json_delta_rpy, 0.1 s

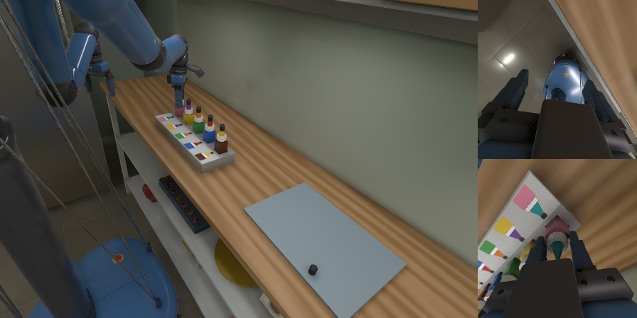R 481 236 106, 0 0 -100, 59 81 0, 41. L 227 449 116, 3 4 -100, 66 -75 -1, 94. Base. Camera 9 -704 555, 55 61 -57, 78 -61 10

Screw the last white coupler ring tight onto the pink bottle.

{"right": {"grip": 0.31}}
